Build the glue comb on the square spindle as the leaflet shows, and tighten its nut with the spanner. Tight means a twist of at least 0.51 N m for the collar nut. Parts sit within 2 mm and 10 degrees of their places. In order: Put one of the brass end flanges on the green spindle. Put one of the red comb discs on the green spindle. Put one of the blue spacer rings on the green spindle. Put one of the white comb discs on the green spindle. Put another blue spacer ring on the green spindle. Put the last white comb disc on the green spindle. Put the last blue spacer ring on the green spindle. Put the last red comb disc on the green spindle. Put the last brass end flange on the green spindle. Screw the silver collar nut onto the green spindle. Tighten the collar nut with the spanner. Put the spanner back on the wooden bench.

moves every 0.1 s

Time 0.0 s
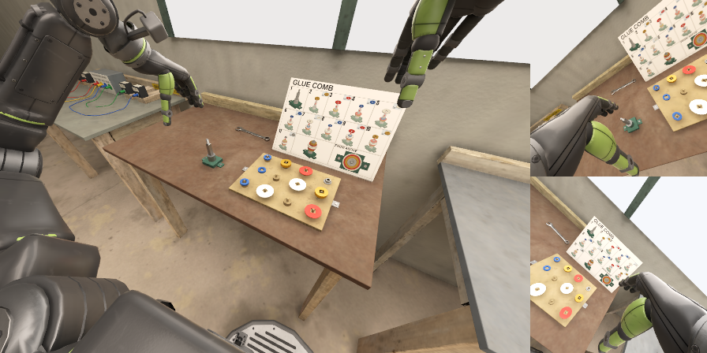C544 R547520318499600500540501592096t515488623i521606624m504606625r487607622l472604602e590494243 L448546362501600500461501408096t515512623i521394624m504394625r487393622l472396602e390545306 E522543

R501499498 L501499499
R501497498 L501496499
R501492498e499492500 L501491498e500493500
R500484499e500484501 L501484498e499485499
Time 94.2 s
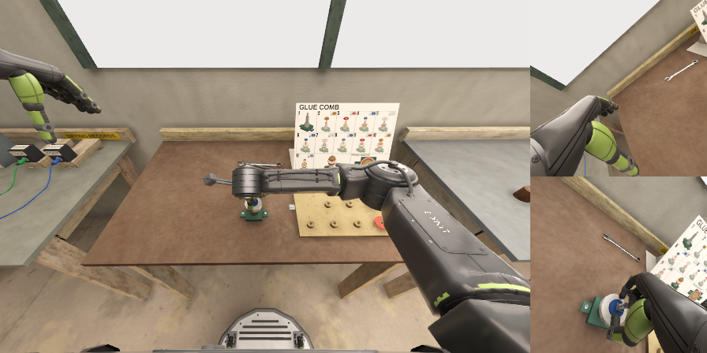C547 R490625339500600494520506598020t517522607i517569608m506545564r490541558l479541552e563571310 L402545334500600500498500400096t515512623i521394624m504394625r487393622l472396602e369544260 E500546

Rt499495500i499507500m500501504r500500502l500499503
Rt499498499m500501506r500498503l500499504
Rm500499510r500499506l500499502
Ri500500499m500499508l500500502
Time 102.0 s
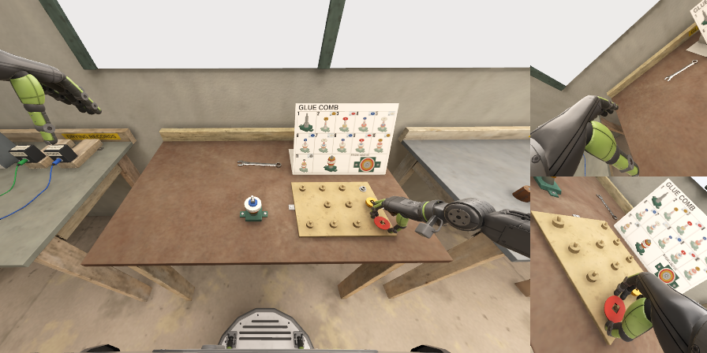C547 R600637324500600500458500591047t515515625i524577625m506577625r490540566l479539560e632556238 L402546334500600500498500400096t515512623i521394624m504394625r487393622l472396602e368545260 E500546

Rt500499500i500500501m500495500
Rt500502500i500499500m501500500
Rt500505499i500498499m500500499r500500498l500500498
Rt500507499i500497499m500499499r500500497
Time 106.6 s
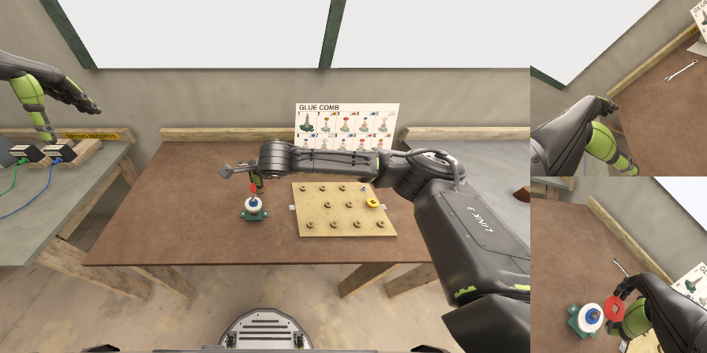C547 R494610343500600500476500597045t515516625i524575625m506576625r490541561l479540555e577562308 L402546334500600500498500400096t515512623i521394624m504394625r487393622l472396602e369544259 E500546

R497502494500502498500
R494504491500503498500
R492506488500503498500e485498504
R494505489500502498500e487499503
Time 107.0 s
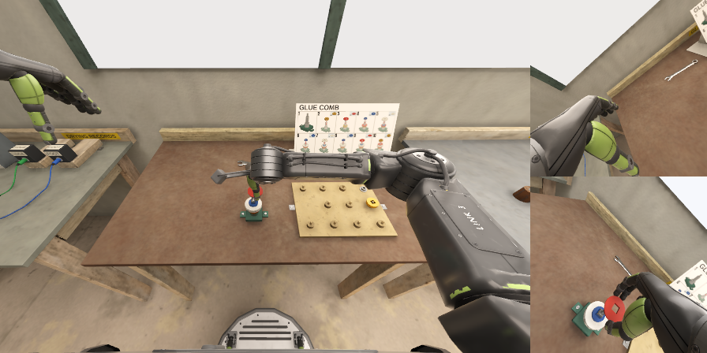C547 R491612340503600500480500598045t515516625i524575625m506576625r490541561l479540555e573562309 L402546334500600500498500400096t515512623i521394624m504394625r487393622l472396602e369545259 E500546

R496504493500502498500
R499506496
R501509498
R502512499
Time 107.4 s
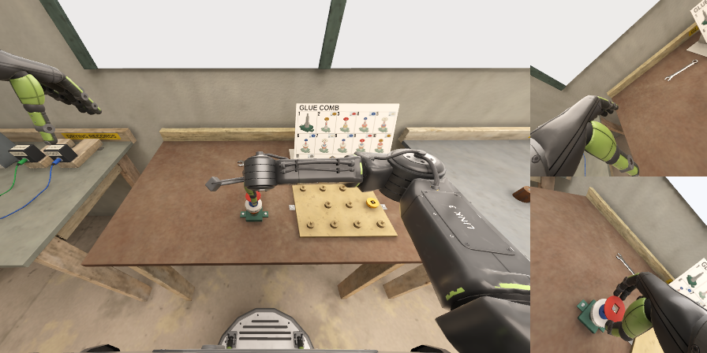C547 R490615338504600500481501598045t515516625i524575625m506576625r490541561l479540555e571564310 L402546334501600500498500400096t515512623i521394624m504394625r487393622l472396602e369545259 E500546

R501514499
R501512499
R501510499
R501508499
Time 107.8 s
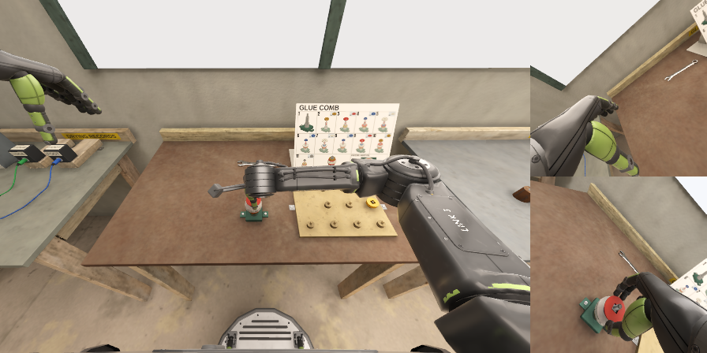C547 R490621338504600500481501598045t516516625i524575625m506576625r490541561l479540555e570568309 L402546334500600500498500400096t515512623i521394624m504394625r487393622l472396602e369545259 E500546

R501507499
R501504499
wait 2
Rt500504499i499498500
Rt500501500i500499500m500499500
Rt500499500i500501500m500501500
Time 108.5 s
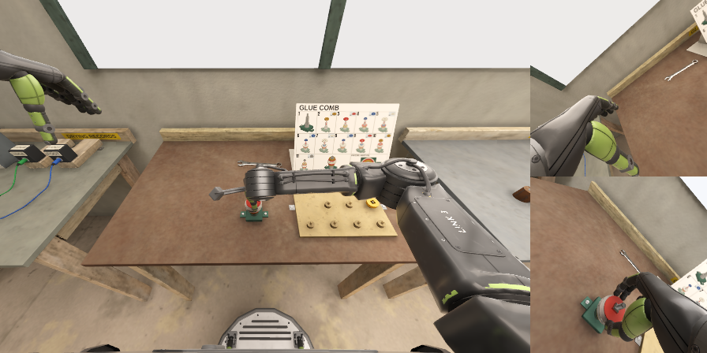C547 R490623338505600500481501598046t516515625i524576625m506576625r490541561l479540555e570569309 L402546334501600500498500400096t515512623i521394624m504394625r487393622l472396602e369545260 E500546

Rt500497500i500503500m500503500
Rt500495500i500505500m500506500
Rt500494500i500507500m500507500r500500502l500500502
Rt500496500r500499503
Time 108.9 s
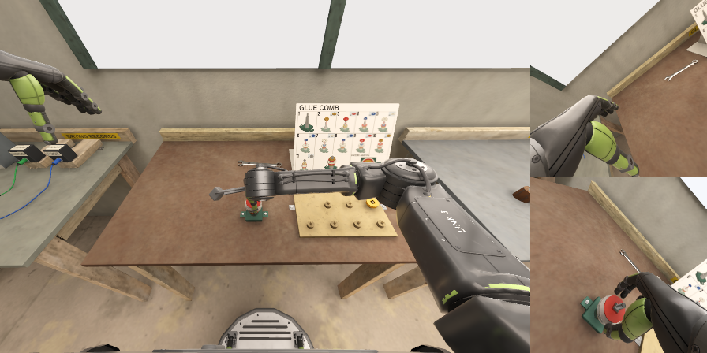C547 R490623338505600500481501598058t516509625i524582625m506583625r490541562l479540556e570569309 L402546334500600500498500400096t515512623i521394624m504394625r487393622l472396602e369545259 E500546

Rt500499500r500500504l500500502
Rr500500502l500500502
Rr500500502
R501497499
